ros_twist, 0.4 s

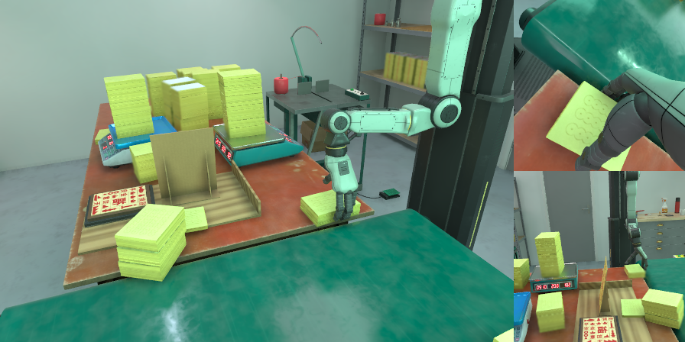R 358 -103 836, -9 -45 -89, 19 87 -46, 115, tips 19 -13 147, 27 126 149, 5 127 149, -16 126 146. Base. Camera 1111 614 1439, -48 -76 -44, -83 55 -4

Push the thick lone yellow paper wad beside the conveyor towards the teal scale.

twist: {linear: {x: -0.016, y: -0.156, z: -0.007}, angular: {x: -0.01, y: 0.00, z: 0.32}}
gripper: {position: 0.115}
thumb: {thumb_x: 0.000, thumb_y: 0.000, thumb_z: 0.000}
index: {index_x: 0.000, index_y: 0.000, index_z: 0.000}
middle: {middle_x: 0.000, middle_y: 0.000, middle_z: 0.000}
ring: {ring_x: 0.000, ring_y: 0.000, ring_z: 0.000}
cmd_vel: {linear: {x: 0.000, y: 0.000}, angular: {z: 0.000}}
